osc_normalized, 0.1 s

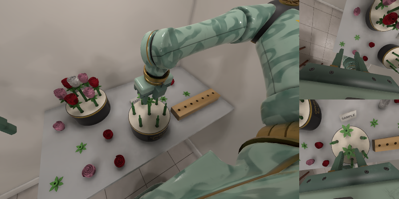R 403 -171 193, 21 2 -98, 7 -100 -1, 34. L 410 210 274, 6 1 -100, 13 -99 0, 34. Base. Camera 160 -37 508, 57 -31 -76, -48 -88 0

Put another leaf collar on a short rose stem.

[0.008, -0.011, 0.064, 0.000, 0.000, 0.000, 0.38, 0.000, 0.000, 0.000, 0.000, 0.000, 0.000, 0.37, 0.000, 0.000, 0.000]
